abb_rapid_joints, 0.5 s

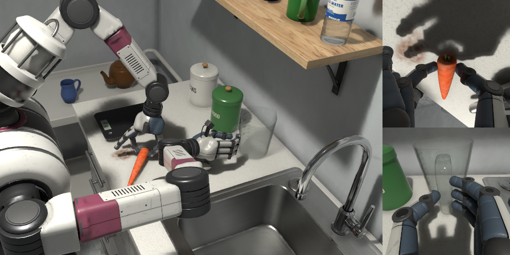R joints 96 7 66 87 4 71 22, 729 52 996, 98 11 -17, 11 -99 1, 17, tips 0 -19 145, 23 14 146, 0 16 146, -23 15 146. L joints 145 3 14 107 -12 -45 160, 471 165 944, -20 -2 -98, 76 -64 -14, 25, tips 0 23 144, 23 -86 141, 0 -20 146, -23 -86 141. Torso joints 198. Camera 93 -884 1880, 37 71 -60, 90 -43 5
T_ROB_R: MoveAbsJ [96.0,6.8,66.0,87.3,3.8,71.4,21.9], vmax, fine, tool0;
T_ROB_R: g_MoveTo 16.6;
T_ROB_R: Set_thumb [0.0,-18.8,144.7];
T_ROB_R: Set_index [23.0,14.1,146.3];
T_ROB_R: Set_middle [0.0,15.5,146.4];
T_ROB_R: Set_ring [-23.0,15.1,146.3];
T_ROB_L: MoveAbsJ [144.7,2.6,14.4,106.6,-12.1,-44.8,160.1], vmax, fine, tool0;
T_ROB_L: g_MoveTo 25.1;
T_ROB_L: Set_thumb [0.0,22.7,144.4];
T_ROB_L: Set_index [23.0,-85.7,141.4];
T_ROB_L: Set_middle [0.0,-20.1,146.0];
T_ROB_L: Set_ring [-23.0,-85.6,141.4];
Set_torso [198.3];

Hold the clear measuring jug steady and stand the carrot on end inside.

T_ROB_R: MoveAbsJ [95.8,6.8,65.9,87.2,3.7,71.4,22.0], vmax, fine, tool0;
T_ROB_R: g_MoveTo 2.0;
T_ROB_R: Set_thumb [0.0,-3.7,138.7];
T_ROB_R: Set_index [23.0,8.1,144.3];
T_ROB_R: Set_middle [0.0,5.7,142.6];
T_ROB_R: Set_ring [-23.0,5.5,142.6];
T_ROB_L: MoveAbsJ [154.2,2.5,14.2,100.4,-5.6,-57.3,151.3], vmax, fine, tool0;
T_ROB_L: g_MoveTo 10.2;
T_ROB_L: Set_thumb [0.0,6.9,138.5];
T_ROB_L: Set_index [23.0,-78.3,144.9];
T_ROB_L: Set_middle [0.0,2.8,136.3];
T_ROB_L: Set_ring [-23.0,-77.8,145.4];
Set_torso [199.3];
